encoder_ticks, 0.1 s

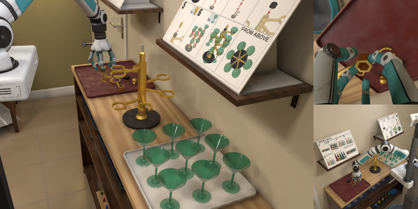R joints -55 55 77 -7 50 53, 440 501 971, 6 -9 -99, 99 12 4, 69, tips 0 -39 146, 20 -7 148, 26 36 146, -26 36 147, -21 -7 148. Torso joints 832. Base. Camera 351 -1014 1587, 21 85 -49, 97 -23 4
1422,2677,2929,1964,2616,2653,69,0,-39,146,20,-7,148,26,36,146,-26,36,147,-21,-7,148,832,0,0,2048

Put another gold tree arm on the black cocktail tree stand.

1441,2590,3016,1965,2620,2667,70,0,-39,147,3,-6,139,26,36,147,-26,36,146,-3,-5,139,832,0,0,2048
